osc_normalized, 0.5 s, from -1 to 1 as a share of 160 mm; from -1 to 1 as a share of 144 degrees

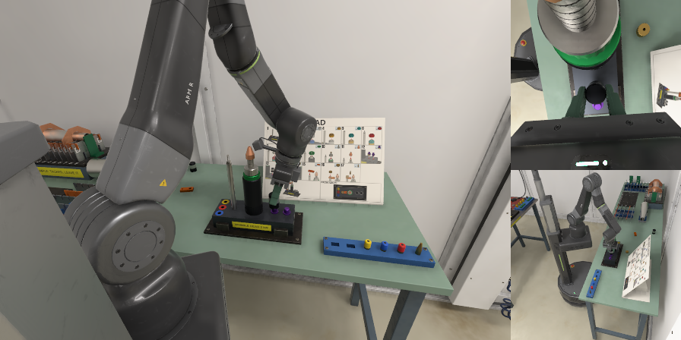R 305 -311 110, 12 25 -96, 91 -43 0, 31. Base. Camera -247 -154 504, 87 -16 -46, -22 -97 -6

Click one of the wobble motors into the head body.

[-0.002, 0.002, -0.078, 0.000, 0.000, 0.000, 0.63, 0.000, 0.000, 0.000]
